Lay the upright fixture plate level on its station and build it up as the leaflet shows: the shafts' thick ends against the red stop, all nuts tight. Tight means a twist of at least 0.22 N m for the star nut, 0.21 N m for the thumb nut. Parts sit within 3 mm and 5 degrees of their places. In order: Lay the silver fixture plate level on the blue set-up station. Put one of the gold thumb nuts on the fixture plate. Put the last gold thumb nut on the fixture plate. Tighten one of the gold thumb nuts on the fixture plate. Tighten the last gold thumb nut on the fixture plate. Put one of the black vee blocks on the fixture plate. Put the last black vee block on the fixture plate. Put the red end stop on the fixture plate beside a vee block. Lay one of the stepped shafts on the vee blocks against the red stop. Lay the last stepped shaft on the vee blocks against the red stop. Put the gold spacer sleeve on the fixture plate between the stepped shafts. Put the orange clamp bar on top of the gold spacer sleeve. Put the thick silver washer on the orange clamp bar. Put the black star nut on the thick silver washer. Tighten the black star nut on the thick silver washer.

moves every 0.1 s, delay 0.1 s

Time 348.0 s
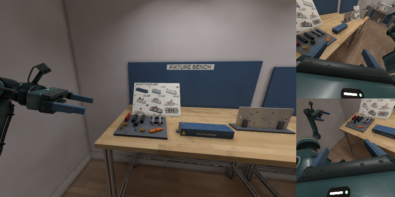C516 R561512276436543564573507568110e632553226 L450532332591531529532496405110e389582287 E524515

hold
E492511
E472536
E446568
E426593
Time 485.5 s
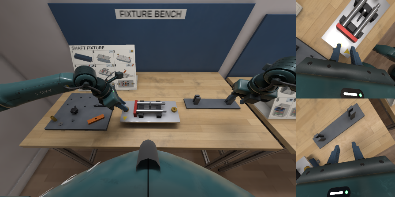C546 R602587329517591538591500459038e635542247 L472598328539590521548500412030e384549280 E500546

L454501500499476500500
L454500501500477501500
L454500501500477501500
L454501500499476500500
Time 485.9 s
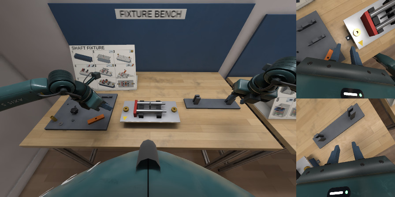C546 R602587329517591538591500459038e635542247 L452598328529590533576499435030e375547265 E500546

L454501499499476500500
L454500499500476501500
L453500499500476501500
L453500500500477500500
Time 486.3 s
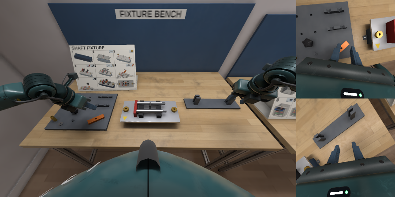C546 R602587329517591538591500459038e635542247 L432598328516590541594499466030e370544252 E500546

L453500500499477500500
L453500499499476501500
L453500498500476501500
L453500498500476500500
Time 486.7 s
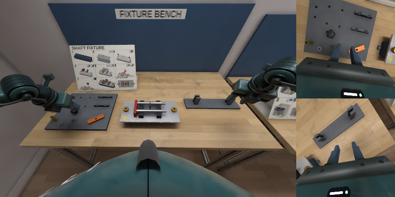C546 R602587329517591538591500459038e635542247 L411598328500590543600499501030e368541242 E500546

L453500498500476500500
L454502498499477501500
L457511498499478501500
L461520498500480500500
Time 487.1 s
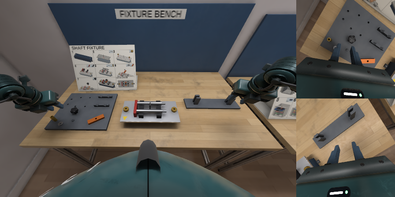C546 R602587329517591538591500459038e635542247 L391599327485591540593500536030e367539237 E500546

L469524498500484500500
L478523499500489501500
L489519499500494501500
L496513500
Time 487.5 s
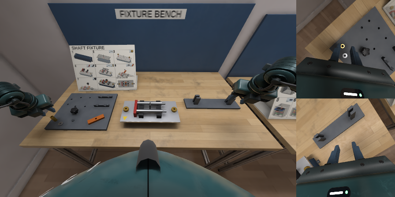C546 R602587329517591538591500459038e635542247 L377608326476591535582500558030e367540237 E500546

L499507500
L500504500500500500500
hold
hold
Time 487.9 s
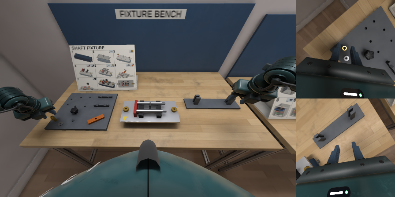C546 R602587329517591538591500459038e635542247 L376612326475590534581500559030e367541238 E500546

hold
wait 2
L499507499
L499513498
L499515499
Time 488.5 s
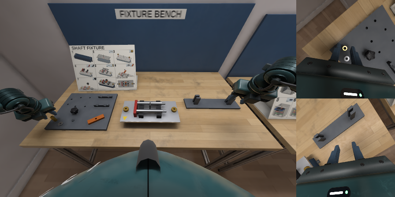C546 R602587329517591538591500459038e635542247 L376614325475591534580500559030e367541238 E500546

L500512500
L500507500
hold
hold
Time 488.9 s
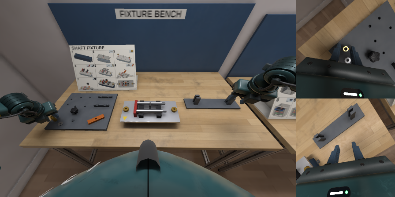C546 R602587329517591538591500459038e635542247 L376618325475591534581500559030e367542239 E500546

L500500500500499500470
hold
L501500500500500500500
hold
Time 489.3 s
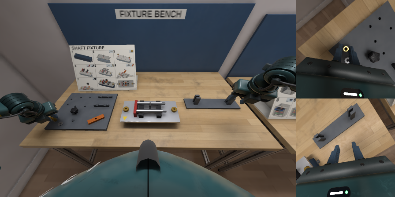C546 R602587329517591538591500459038e635542247 L376618325474591534580500560016e367542239 E500546

hold
hold
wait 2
L501489500
L505477500500501500500
